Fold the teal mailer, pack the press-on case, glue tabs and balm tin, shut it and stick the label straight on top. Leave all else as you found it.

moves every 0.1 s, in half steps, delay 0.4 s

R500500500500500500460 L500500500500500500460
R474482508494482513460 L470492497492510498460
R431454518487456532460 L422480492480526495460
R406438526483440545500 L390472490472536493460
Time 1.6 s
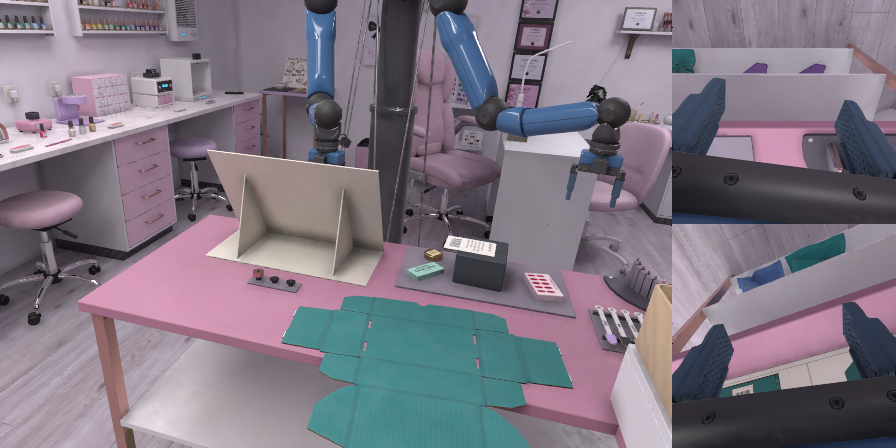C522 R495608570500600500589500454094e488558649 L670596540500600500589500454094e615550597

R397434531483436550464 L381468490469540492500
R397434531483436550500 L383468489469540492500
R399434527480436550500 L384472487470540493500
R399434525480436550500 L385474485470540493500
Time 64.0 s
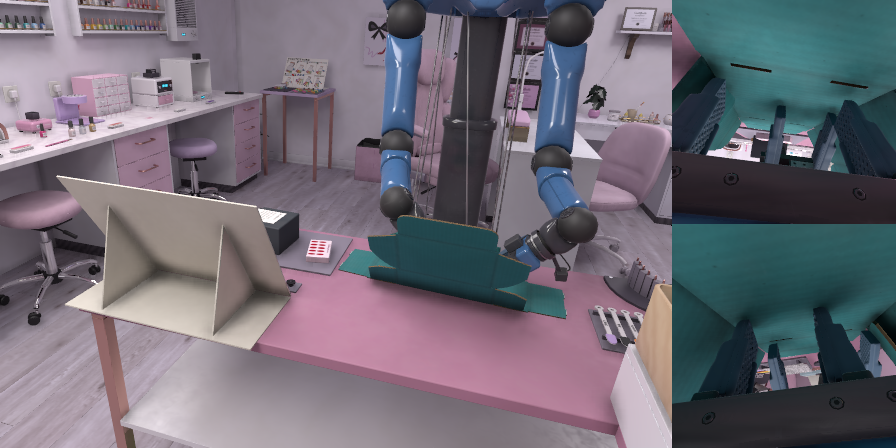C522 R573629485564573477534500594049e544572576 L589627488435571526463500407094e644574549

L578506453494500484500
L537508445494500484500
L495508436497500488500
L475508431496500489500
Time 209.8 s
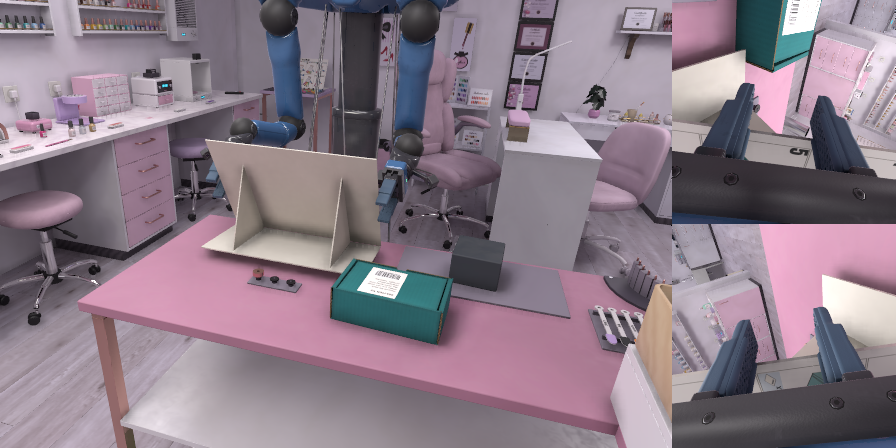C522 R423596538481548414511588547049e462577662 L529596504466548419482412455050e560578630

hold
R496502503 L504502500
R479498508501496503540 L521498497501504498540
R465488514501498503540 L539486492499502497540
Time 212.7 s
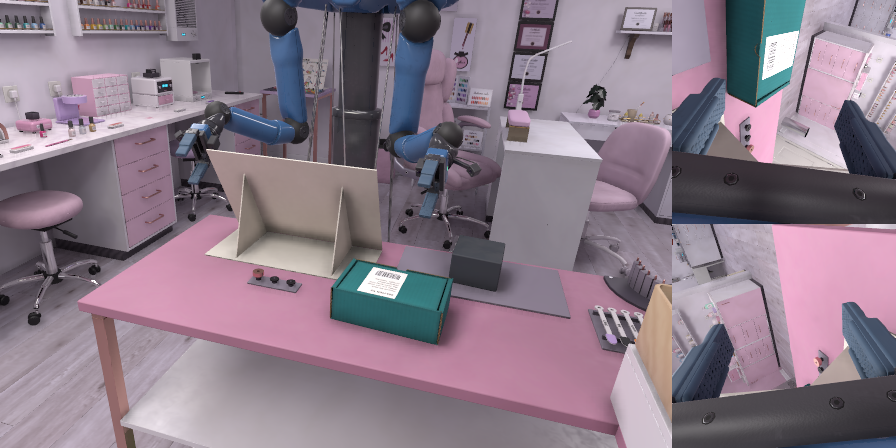C522 R403586548482548414510588547093e466578654 L552586501465549420480413456094e555579622

done
